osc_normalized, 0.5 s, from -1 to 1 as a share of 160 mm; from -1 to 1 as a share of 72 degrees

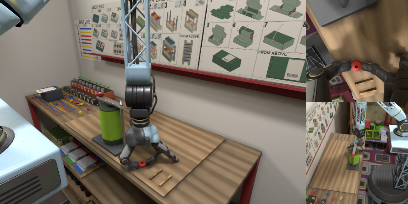R 479 10 792, 0 0 -100, 90 -43 0, 23, tips 0 -26 157, 30 121 160, 0 20 159, -30 121 160. Base. Camera 81 -400 1275, 69 62 -38, 66 -75 -2

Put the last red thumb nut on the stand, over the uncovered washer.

[0.043, -0.075, 0.298, -0.001, 0.001, 0.016, 0.91, 0.000, 0.024, -0.007, 0.000, -0.069, 0.045, 0.000, -0.023, -0.006, 0.000, -0.069, 0.044, 0.000, 0.000, 0.000]
